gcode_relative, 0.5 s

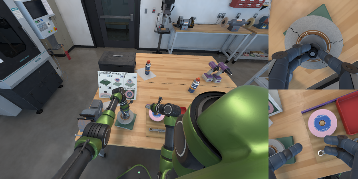R 390 -381 1148, 36 -28 -89, -73 -68 -8, 40, tips 0 -29 129, 12 28 131, -12 28 131. L 526 -187 1042, 4 0 -100, -99 -15 -4, 14, tips 0 18 144, 12 -14 146, -12 -14 146. Base. Camera 103 -42 1836, 59 -33 -74, -49 -87 0

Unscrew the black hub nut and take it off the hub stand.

T1 G91 G1 X0.1 Y0.3 Z0.1 A0.0 B0.0 C0.0 S40.4
T2 G91 G1 X0.0 Y0.7 Z-0.2 A0.4 B-0.2 C1.6 S0.0
T2 M100 (thumb) 0.0 -4.0 -1.6
T2 M100 (index) 0.0 3.5 -1.2
T2 M100 (middle) 0.0 3.8 -0.7
